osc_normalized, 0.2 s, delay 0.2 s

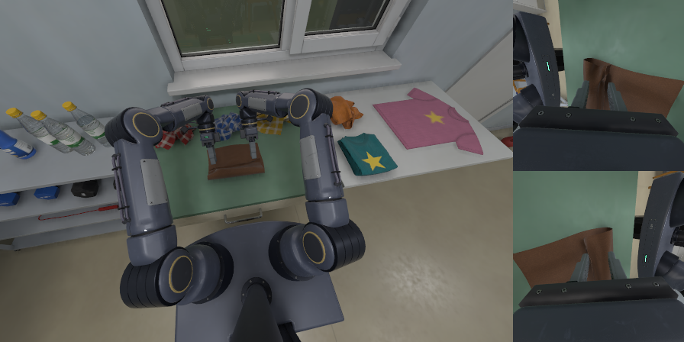R 472 -76 810, -66 0 -75, -75 1 66, 34. L 473 99 811, -66 0 -75, 75 0 -66, 33. Base. Head -10 60. Camera 40 -12 1432, 49 -9 -87, -18 -98 0

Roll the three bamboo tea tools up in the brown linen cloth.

[0.003, 0.012, 0.025, -0.002, -0.075, -0.006, 0.18, 0.000, -0.013, 0.025, 0.004, -0.072, 0.000, 0.20, 0.000, 0.000, 0.000, 0.000, 0.000]
